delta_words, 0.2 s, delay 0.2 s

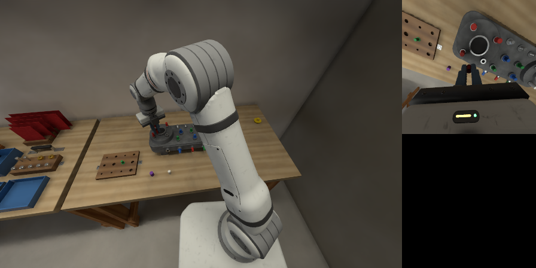R -222 526 474, 0 100 -1, 79 0 62, 10. Base. Head -3 49. Camera 725, 0 76 65, 100 0 0

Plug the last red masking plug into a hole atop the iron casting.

R right 38 down 10 away 21 tipaway 0 close 10 B500500500
